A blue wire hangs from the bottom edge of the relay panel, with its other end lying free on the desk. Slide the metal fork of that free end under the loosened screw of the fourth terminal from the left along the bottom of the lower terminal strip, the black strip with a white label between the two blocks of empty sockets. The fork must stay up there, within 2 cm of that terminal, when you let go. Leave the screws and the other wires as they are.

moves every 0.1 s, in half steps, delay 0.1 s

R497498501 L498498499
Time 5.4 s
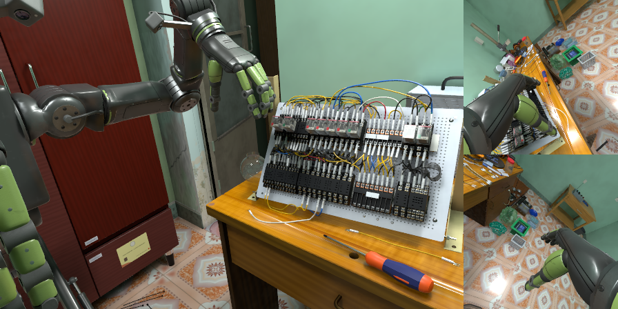C523 R456532290501600500571500430096t515488623i521606624m504606625r487607622l472604602e370496273 L496537395500600500428500569096t515512623i521394624m504394625r487393622l472396602e458538464

Lt507496501i500497499m500499500
Lt537474501i501491496m500491499r500496499
L496496500t558443487i503475486m500478495r499487495l497496497
R496498498 Lt551418467i505469479m500461482r497472485l494491493
Lt512411453i505470475m500464479r496469480l490484486
Lt487437463i503485485m500480487r496478484l491484485
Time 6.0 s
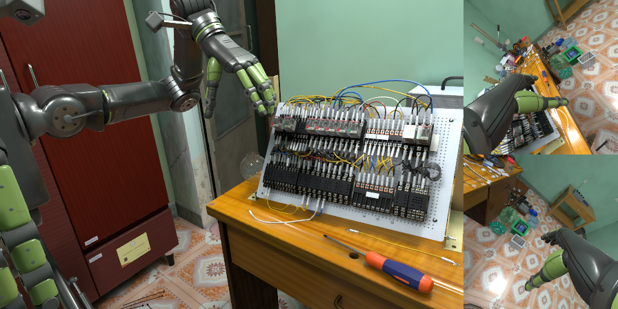C523 R456532290501600500571500430096t515488623i521606624m504606625r487607622l472604602e370496273 L496537395499600500428499569067t578447605i525367608m504363615r486373613l468392600e458538464

Lt479467480i501496496m500493493r498491492l494492492
Lt488490495i499501502m500501500l497497497
Lt495505505i493524518m500526515r500512509l499501500
Lt492521511i490558527m500572516r502555520l502523512
Lt483535511i492580521m502598482r506592495l510563506
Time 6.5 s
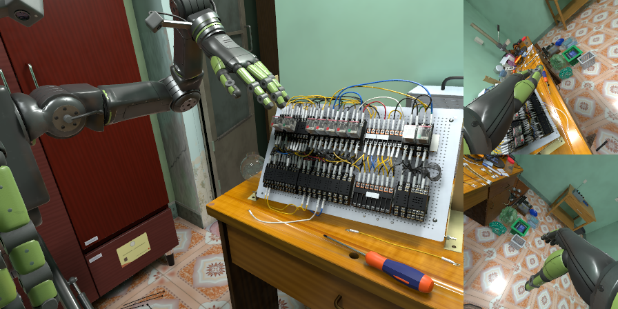C523 R456533290501600500571500430096t515488623i521606624m504606625r487607622l472604602e370496273 L496537395499600500428499569019t558402580i522372612m504365615r483365607l461383592e458538464

Lt471544501i497566507m502577455r507584461l515576477
Lt472537495m503536455r504547448l513554458
Lm501507478r501512469l508518463
Lt491510496i500502499l503501483
L498498499i500503499m500500498r500500495l501499494
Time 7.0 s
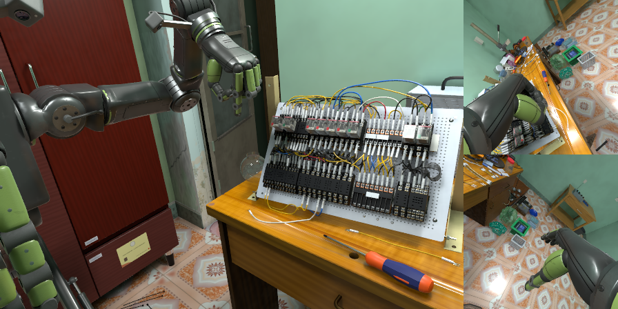C523 R456533290501600500571500430096t515488623i521606624m504606625r487607622l472604602e370496273 L496537395499600500428499569000t524453584i516448626m506456576r490460570l478462563e458538464

L501502498501500498500t497502498i501504499
L502510495504500495500t498502498i501504499
L508522488509500491500
L514532482511500485500i500501500
L521544478513498480500
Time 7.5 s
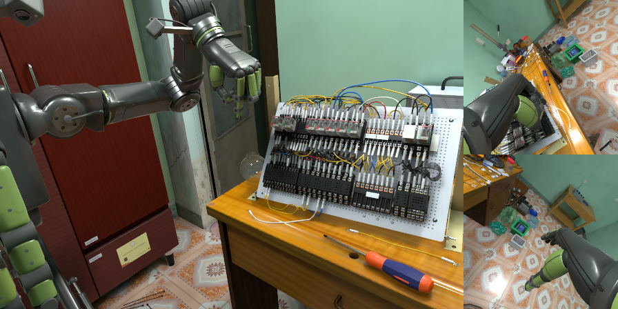C523 R456533290501600500571500430096t515488623i521606624m504606625r487607622l472604602e370496273 L498541393504600505428500569000t521456580i518452625m506456575r490459566l478461560e458538464

L523554473517498477500
L526560472520498476500
L526562472520498476500
L526562472518500475500
L528562471518500475500
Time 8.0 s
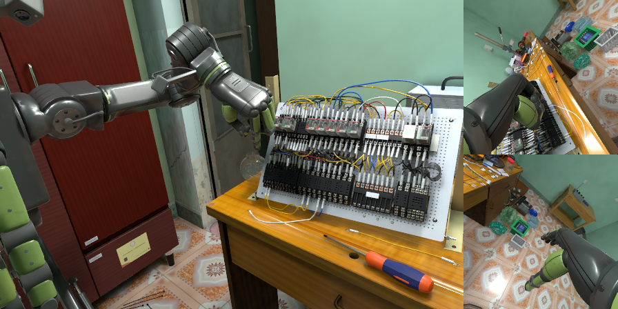C523 R456533290501600500571500430096t515488623i521606624m504606625r487607622l472604602e370496273 L507557387525594522427503568000t521456580i518453624m506456575r490459566l478461560e459533463

L528562471520498476500
L528562471520498476500
L528564471519498473500e537428436
L529564474518498475500e542444420
L530566481517498477500e541466418
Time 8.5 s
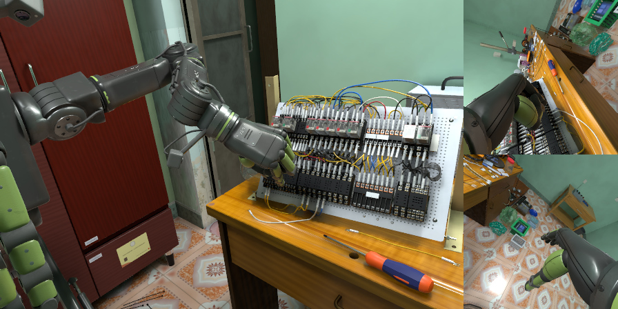C523 R456533290501600500571500430096t515488623i521606624m504606625r487607622l472604602e370496273 L516574380545580539427508568000t521456580i518453624m506456575r490459566l478461560e468514448

L536568492515500481500
L539564511510500487500
L539552530e508510486
R497496503 L534540537e501506498
L527530532
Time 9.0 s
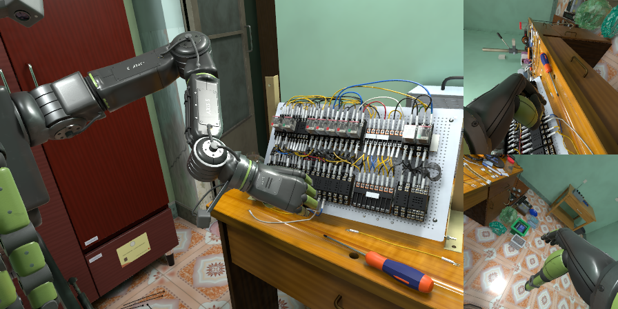C523 R456532290501600500571500430096t515488623i521606624m504606625r487607622l472604602e370496273 L528591382554570547427510568000t521456580i518453624m506456575r490459566l478461560e473514438

L519522522
L511512514
L506504507
hold
hold
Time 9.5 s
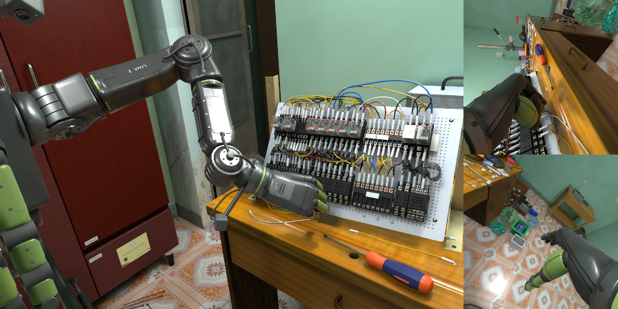C523 R456532290501600500571500430096t515488623i521606624m504606625r487607622l472604602e370496273 L532596387554570547428510568000t521456580i518453624m506456575r490459566l478461560e473516439

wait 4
L496496500
L496494500
hold
hold
hold
L499498502
L499500506
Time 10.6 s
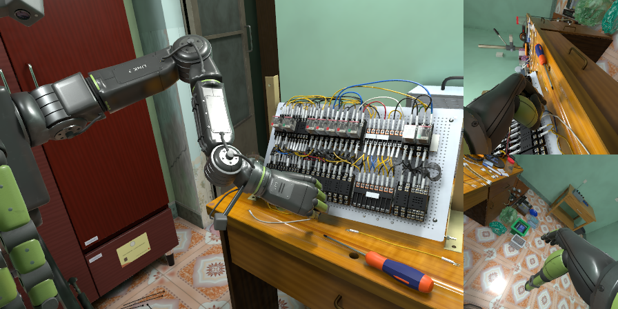C523 R456532290501600500571500430096t515488623i521606624m504606625r487607622l472604602e370496273 L532595387554570547428510568000t521456580i518453624m506456575r490459566l478461560e473516440

L500502509
L500502509
L502502510
L502502510
L500500509
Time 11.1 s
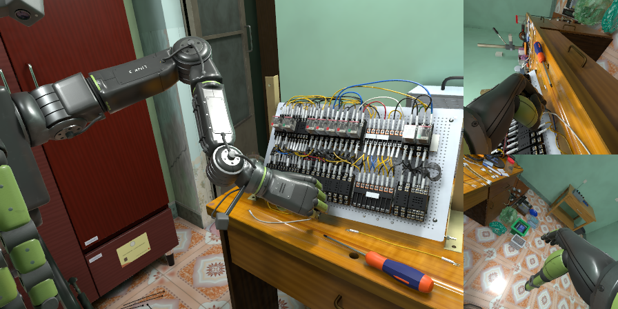C523 R456532290501600500571500430096t515488623i521606624m504606625r487607622l472604602e370496273 L533597389554570547428510568000t521456580i518453624m506456575r490459566l478461560e472517441

L500500511
L500502509
L502502510
L502502510
L502502510
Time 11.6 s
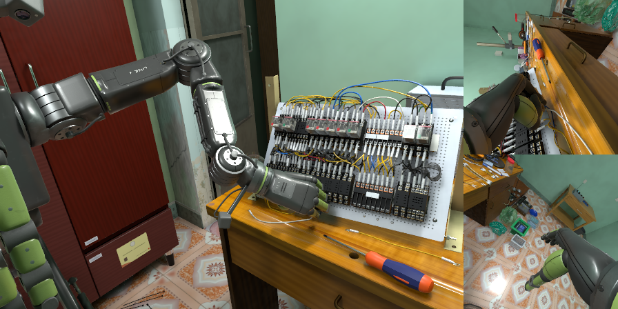C523 R456532290501600500571500430096t515488623i521606624m504606625r487607622l472604602e370496273 L533598392554570547428510568000t521456580i518453624m506456575r490459566l478461560e472518444

L500504509
L500504509
L501504507
L501504507
L501502507
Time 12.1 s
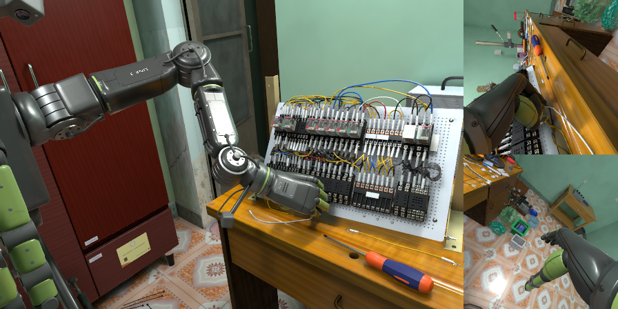C523 R456532290501600500571500430096t515488623i521606624m504606625r487607622l472604602e370496273 L534600394554570547428510568000t521456580i518453624m506456575r490459566l478461560e471519445

L499500508
L496498509
L493498510
L494498508
L497498507i499499500
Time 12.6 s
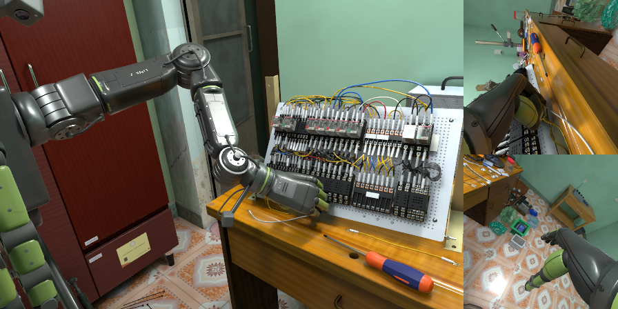C523 R456532290501600500571500430096t515488623i521606624m504606625r487607622l472604602e370496273 L534600396554570547428510568000t521456580i517452625m506456575r490459566l478461560e470520447

L499498506
L497496501
Li499498501
hold
L497498501
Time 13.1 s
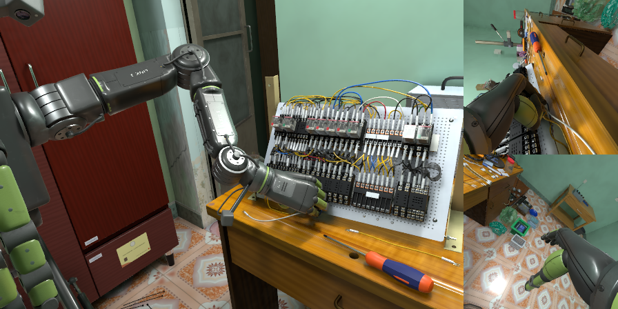C523 R456532290501600500571500430096t515488623i521606624m504606625r487607622l472604602e370496273 L534600397554570547428510568000t521456580i517451625m506456575r490459566l478461560e470520448

hold
Li500501500
hold
Li500502499
L501498503
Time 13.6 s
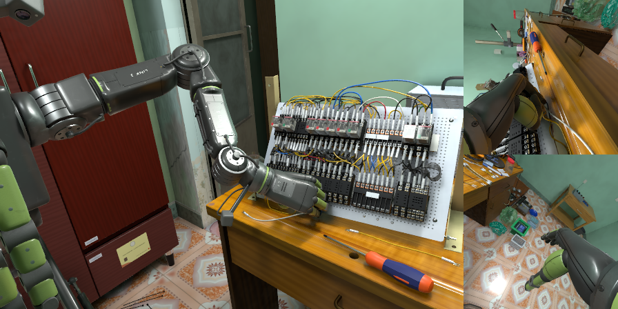C523 R456532290501600500571500430096t515488623i521606624m504606625r487607622l472604602e370496273 L534601397554570547428510568000t521456580i517451625m506456575r490459566l478461560e470521448

L503500503
L503500503
L502498501500506500500
L503498499500514500500
L503498499499518497500
